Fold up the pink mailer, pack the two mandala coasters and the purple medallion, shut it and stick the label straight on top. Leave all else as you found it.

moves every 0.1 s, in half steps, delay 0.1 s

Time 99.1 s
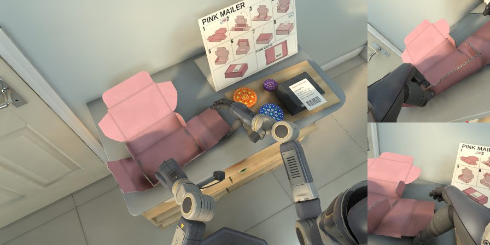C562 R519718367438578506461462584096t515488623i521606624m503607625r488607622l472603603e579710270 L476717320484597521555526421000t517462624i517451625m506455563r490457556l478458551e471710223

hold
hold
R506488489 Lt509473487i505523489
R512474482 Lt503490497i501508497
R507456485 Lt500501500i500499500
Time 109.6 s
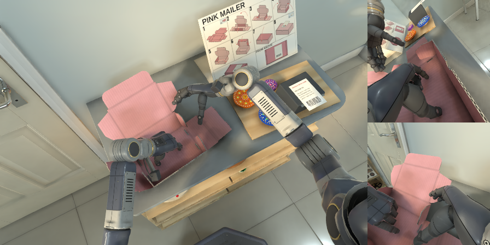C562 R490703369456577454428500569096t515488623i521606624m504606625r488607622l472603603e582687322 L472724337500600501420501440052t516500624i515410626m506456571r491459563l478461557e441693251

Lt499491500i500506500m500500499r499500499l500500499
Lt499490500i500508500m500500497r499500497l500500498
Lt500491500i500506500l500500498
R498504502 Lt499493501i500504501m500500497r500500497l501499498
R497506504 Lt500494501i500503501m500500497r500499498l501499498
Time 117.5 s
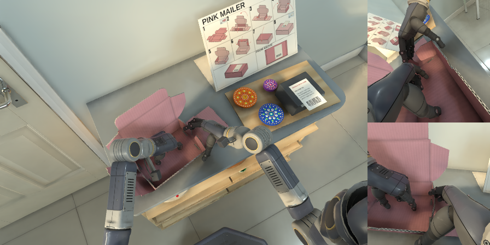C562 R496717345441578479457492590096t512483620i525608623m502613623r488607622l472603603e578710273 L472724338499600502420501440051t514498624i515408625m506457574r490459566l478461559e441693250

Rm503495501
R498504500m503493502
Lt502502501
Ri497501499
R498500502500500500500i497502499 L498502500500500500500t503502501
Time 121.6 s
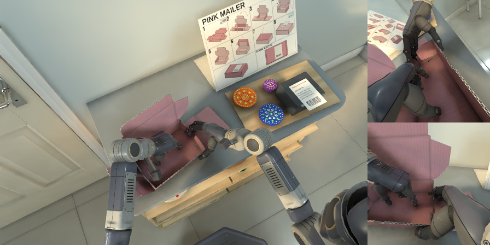C562 R496718344441578477457493590093t519502624i525607623m502612622r488607622l472603603e577710271 L472724338500600501422500437052t514499624i517407626m506457574r490459566l478461559e442694250

Rt502511500 L502492498i501504501
Rt502516499 L500494498t500501500i499501500
Rt502518498i497502499 Lt499503499i498498499
Rt501518497 Lt498504499i497497499
R500498498500500500500t501513498
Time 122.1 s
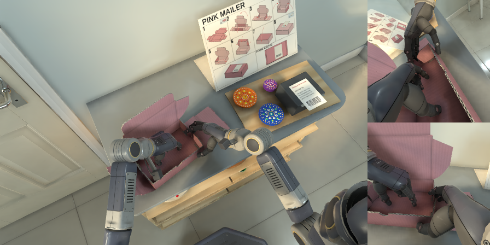C562 R496718343441578477456494590080t521515624i526608623m502613622r488607622l472603603e577710271 L472723337500600500423500436048t516497625i516410626m506457574r490459566l478461559e442693250

Rt500506500i497500500m503493502
Rt499496501m503495501 Li500499500
hold
hold
R500502498t499490500
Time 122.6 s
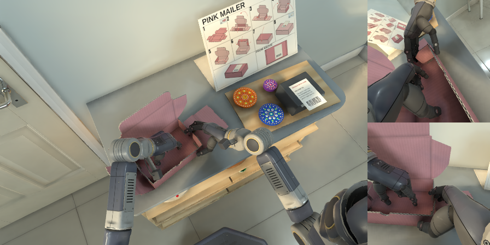C562 R496718344441578477457493590078t520516624i525608623m502610623r488607622l472603603e577710271 L472723337500600500423500436052t515499624i515408626m506457574r490459566l478461559e442693250

R502504500t499490500 L500494500500498500500
L502486500
Rt500499500 L503472496
R500504498t500503501 L502462492500500502500
Rt500504501 L501476494
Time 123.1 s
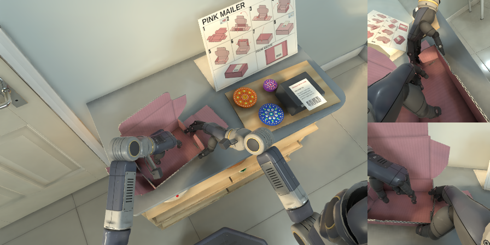C562 R496718344441578478457493590087t519507624i526608623m502610623r488607622l472603603e577710271 L472719337500600500423500436052t515499624i515408626m506457574r490459566l478461559e441693251

Rt501505501 L501494496
Rt501503501
R500500498500500500500t501502501
Rt500499501
Rt500497500
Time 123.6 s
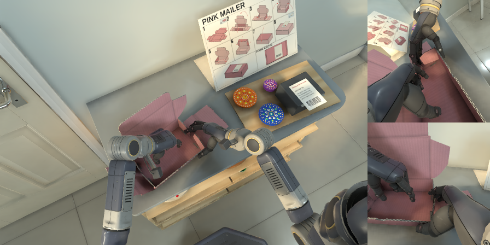C562 R496718344441578478457492590085t519509626i526608623m502610623r488607622l472603603e577710271 L472717337499600499423499436052t515499624i515408626m506457574r490459566l478461559e440692251

R500500498t500495499
hold
Rt501505499
L500498500
R500502498498500500500t501506499 L500496500
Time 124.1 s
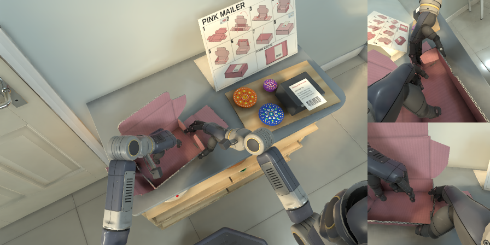C562 R496718344441578478457492590087t519507625i526608623m502610623r488607622l472603603e577710271 L472717337499600499423499436052t515499624i515408626m506457574r490459566l478461559e440692251

R500502498496500499500t500505499
Rt500503500 L502498498
Rt500502501
Rt501505502
Rt501506502
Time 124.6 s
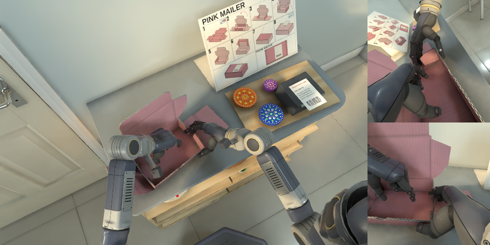C562 R496718344441578477457493590084t520510625i526608623m503610623r488607622l472603603e577710271 L472716337499600499423499436052t515499624i515408626m506457574r490459566l478461559e440692252

Rt500504501
hold
hold
L496516497500498500500
L493544496502498498500
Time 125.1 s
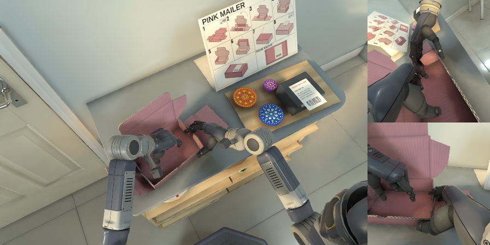C562 R496718344441578477457494590081t520513626i526608623m503610623r488607622l472603603e577710271 L472717337499600500423499436052t515499624i515408626m506457574r490459566l478461559e440692252

L493550496
L496536497
L500524498
L500528498
R498502500t499497497 L498532498
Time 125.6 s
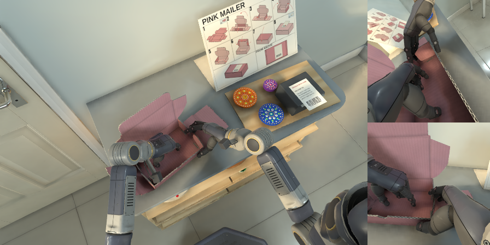C562 R497718344441578477457494590081t520513626i526608623m503611623r488607622l472603603e577710271 L471724336500600501424501435052t515500624i515408626m506457574r490459566l478461559e442695248

Lt500498501
Rt500500497
Rt500498499 Lt500498501
R500502502t500499500
R509488506t500500501i499500500m501498501l500501500 Li499498500
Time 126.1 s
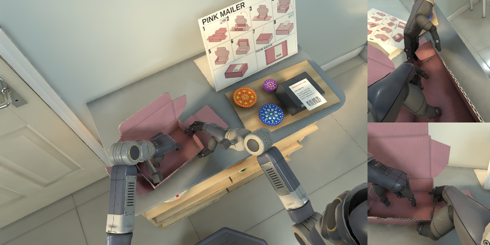C562 R496718343441578477457493590084t519510623i526608623m503611623r488607622l472603603e578710272 L471724337500600501424501435052t515500624i515409626m506457574r490459566l478461559e442695249

R522466511t500501500i500501500m500501500 Lt500497501
R530454524492498498500t500499500i500502500l500501499
R529454540481496494500t500497499i501503499l500502499 L498534498496498501500
R524466562465494489500t500496500i501503499l500501500e535462640 L498534498
R516478581452490484500t499488500i499501500m500499501e518438663
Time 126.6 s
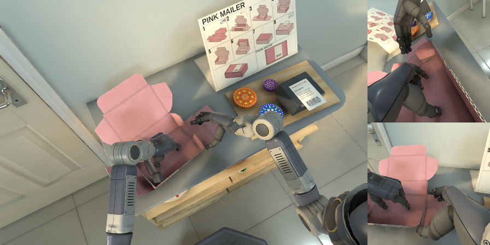C562 R503709349444577468455504589088t519508623i526610622m503612623r488607622l472605602e582708284 L471724336500600501424500435052t515499625i515408626m506457574r490459566l478461559e442695249

R502486584446488483500t498479500i497498501m501497502 L498534498498500502500t501497500i500498499
R489494577450490484500t498483499i496495502m501496502
R483502566454492485500t498491499m501496501
R477508553462494486500i498497501 Li499497500
R475514544468494487500t499501500
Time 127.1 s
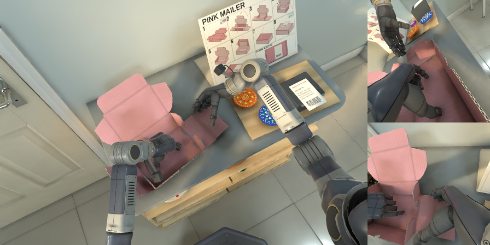C562 R503706368460560430451550571096t516487623i522607624m504607625r488607622l472605602e580688322 L471724337499600501424500435053t515500624i516408625m506457574r490459566l478461559e442695249

R474516540472494488500 Lt500495500
R483510525481498492500 Li499497500
R494506509
R502504502
hold
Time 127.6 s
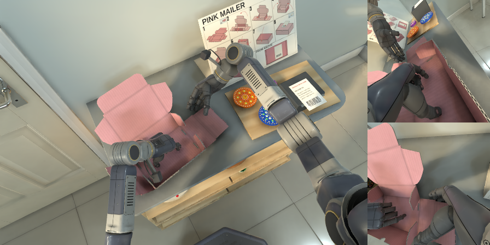C562 R498708374466549419452565559096t516488623i521606624m504607625r488607622l472605602e568674333 L471724337500600501424500435052t515499624i515408625m506457574r490459566l478461559e442695249

Lt500495501
hold
Li498498500
Rt500497499i500504498m500501500
Rt499489495i500513493m500508496r500505497l500502499
Rt498483491i500520488m500515491r500511493l499508494
Rt501480486i500517487m500515489r500520487l499512491 Lt500494501i499497500
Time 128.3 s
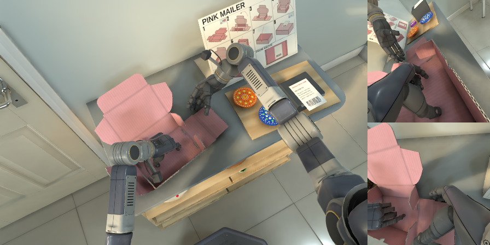C562 R498708374466549420453565560096t515484621i521611622m504609624r488608621l472605602e568674333 L471724336500600501424500435052t515499624i515408625m506457574r490459566l478461559e442695249

Rt500486488i500511490m500515488r500515489l498517484
Ri500506494m500510492
Ri500503497r500506494 Lt500494501
Rl499503496
R496502499
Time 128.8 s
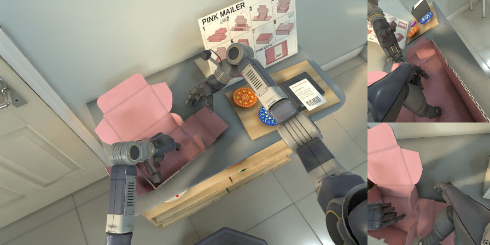C562 R498708374466549420453565560096t515464607i521630607m504630609r487628607l470624585e568674333 L471724336500600501424500435052t515499624i515408625m506457574r490459566l478461559e442695249

R480506488496502501500 Li498497500
R464510476489506502500
R456512473487506502500
R457512471487506502500
R464508475
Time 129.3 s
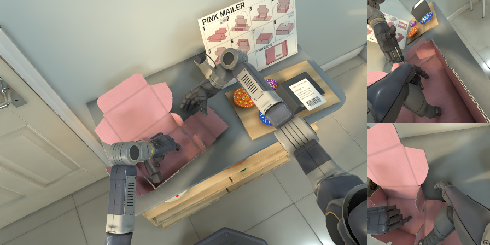C562 R492709369463544418454568557096t515464606i521630607m504630609r487631604l470624585e565676331 L471724336500600501424501435052t515499624i515408626m506457574r490459566l478461559e442695249

R472506478
R473504480
R476504479r498501500 Li499497499
R484506478505498507500
R496510479511496515500e525532478
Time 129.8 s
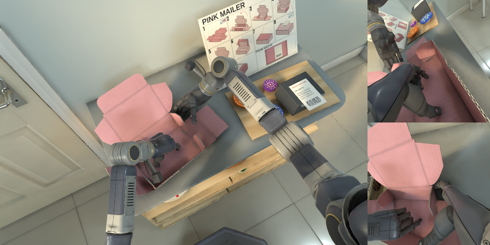C562 R484710363461542418454569557096t515464606i521630607m504630609r489630604l470624585e563680329 L471724336500600501424500435052t515499625i515408626m506457574r490459566l478461559e442695249

R510510482516492522500r498501500
R522512482519486528500r498501500
R528516483524484533500
R530520484531484537500r501500500
R526526481536490536500i500498502
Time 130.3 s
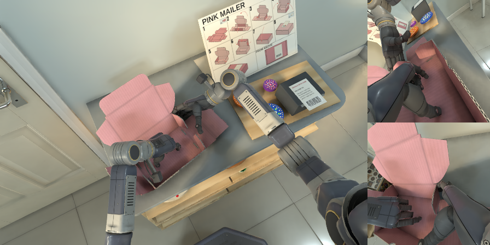C562 R487713358458547422436546562096t515464606i521631606m504630609r486631604l470624585e571690320 L471724336500600501424500435052t515499625i515408625m506457574r490459566l478461559e442695249

R521530478538498534500i500497502 Lt500494500
R514530480538502532500i500496503
R507528483533504527500
R499520485520512514500i500496503
R491510486505520505500i500495504
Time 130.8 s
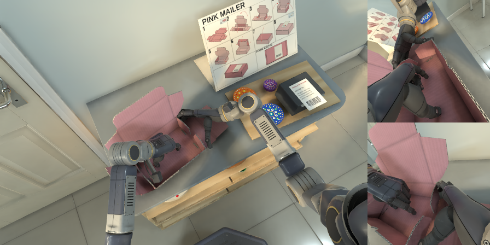C562 R491720354444557440427500568096t515464606i521632605m504630609r488631604l470624585e576703301 L471724336500600501424500435052t515499624i515407625m506457574r490459566l478461559e442695249

R486504487500524502500
R486504487498522500500
R490504490498514500500t502500500i500495504
R490504490498506500500t505500500
Rt507500500
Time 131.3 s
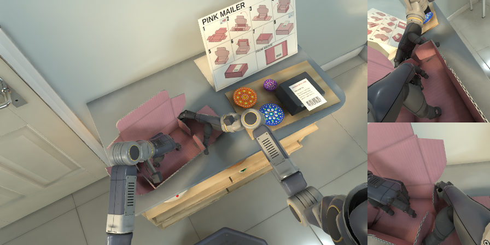C562 R490720352433557453440496580096t510464606i521630607m504630609r488631604l470624585e576708289 L471724336500600501424501435052t515500624i515408625m506457574r490459566l478461559e442695249

Rt508500500 Lt501492502
Rt509500501i500495502
Rt510500501
Rt508501503
Rt495510509
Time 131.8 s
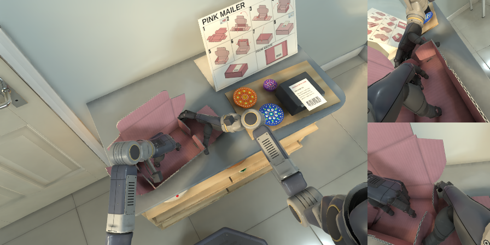C562 R490721352433557453440496580096t511463605i521629607m504630609r488631604l470624584e576708289 L471724337500600501424500435052t515500625i515409625m506457574r490459566l478461559e442695249

Rt496521514 Lt501491500
Rt496529516 Li499495500
Rt498536515
Rt500538512
Rt498540510
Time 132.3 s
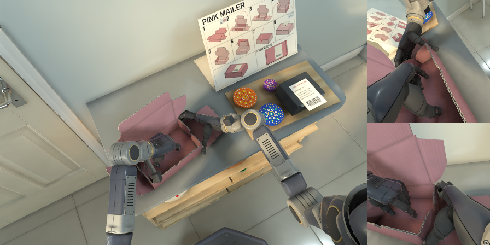C562 R490720352433557453440497580096t501477616i520629607m504630609r488631604l469624584e576708289 L471724336500600501424500435052t515498624i515407626m506457574r490459566l478461559e442695249

R486508499t497539508
hold
Li500497499
Lt503493501
Li501497499
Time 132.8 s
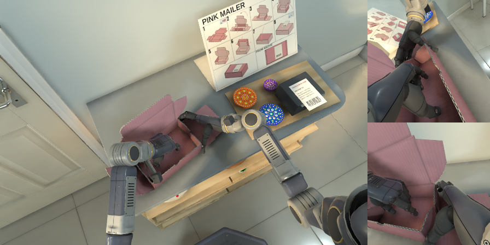C562 R490720351434557452440499580096t496485617i521632605m504630609r488631604l469624584e576708289 L471724336499600501424500435051t514498624i514407626m506457574r490459566l478461559e442695249

hold
Rm500497504l496501499 Li502497499
Rm501495506l497491509 Lt504492501
Rm501495506l499492509 Li502497500
Rm501495506l500495506
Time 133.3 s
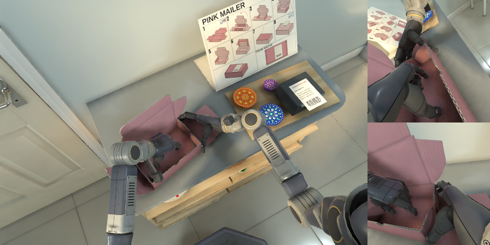C562 R490720351433557452441498581096t496487618i521632605m504629612r488631604l467620589e576708289 L471724337498600501425499434052t515499624i514408624m506457574r490459566l478461559e442695249

Rm501495506l498495504
Rt500531506m501495506l497494505 Li504496501
Rm501495506l497492506
Rl498491506
Rm501497504l500490507 Lt503491501i505496501
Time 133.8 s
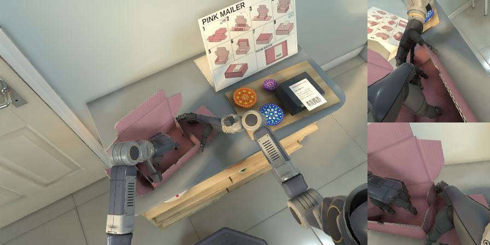C562 R490720351433558454442497581096t495492620i520629607m504629618r488631604l467609599e576708288 L470724337499600502425500434053t515500624i514407625m506457574r490459566l478461559e442695249

Rm502502500l502488507
Li505498500
Rm500511493l503492504
Rt501527504l503491504
Rl503491503 Li504501500
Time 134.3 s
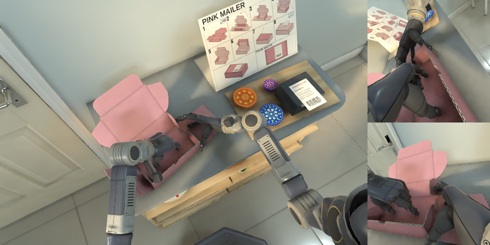C562 R490720351433558453441497581096t494495621i521625609m505638615r488631604l473597606e576708288 L470724337498600501425500434054t515500624i515405625m506457574r490459566l478461559e442695249

Rt499530503l501491503 Lt504490501
Rt499523503l499498501 Li504502501
Rt500508502l499501500 Li503503501
Rt501498500l499504499 Lt504489500
Rt501497500m500501499l499502499 Li503504501
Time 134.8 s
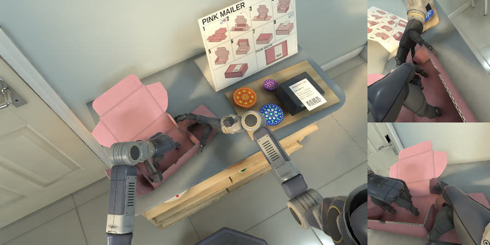C562 R489720351433558453441497581096t493494620i521625609m504642612r488631604l476591608e576708288 L470724337498600501425500434054t515500624i515405625m506457574r490459566l478461559e442695249

Rt501499500m500503497 Li503505502
Rt501500500m500504496l497507497 Lt504488501
Rt507491496i500502499m500501495l495522488 Li502506502
Rt515477488i500504498m500493498l493535474 Li502507501
Rt520471480i500504498m500492499l492534467 Lt504488501
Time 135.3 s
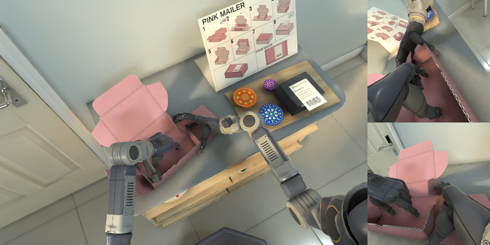C562 R488721351432557454441496581096t497483617i521626609m504644607r488631604l475604602e576708288 L470724337499600502425500434054t515500624i516405626m506457574r490459566l478461559e442695249

Rt516479480m500491500l494522472 Lt504487501i502508501
Rt514489485m500494500l499504494
Rt512492490m500495501l502496506 Li501508501
Rt512493490l502496506 Lt503486501i501509501
Rl501498504
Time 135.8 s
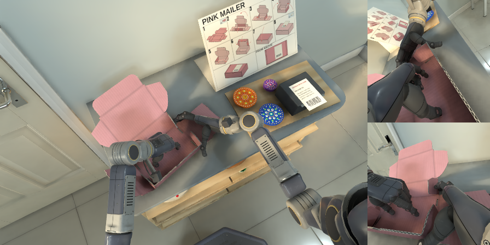C562 R488721351432557453441497581096t517462604i521630607m504632608r488631604l469627580e576708288 L470724337499600501425500434055t516501624i516405625m506457574r490459566l478461559e442695249

Rm500499500l501498502 L505532493t503485502i501510501
Rt504494491l501498503
R504492513496500497500 Lt504484502
R512480533493498495500t503494492 Lt504483501i502510501
R512484531493498495500t502494492
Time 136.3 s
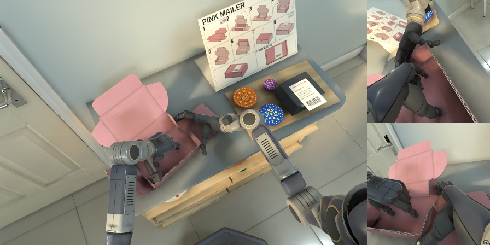C562 R489720353433557452441499581096t520462604i521630607m504631608r488631604l469625584e576708289 L470724337499600501424500435055t515501625i515406625m506457574r490459566l478461559e442695249

Rt499497496l500500499 Lt504483501i502511501
Rt496500500 Lt504482500
R500500500t496501501l500501499 L500500500500500500500
Rt497501501 Li501512501
Rt498501501 Lt501494500i500506501
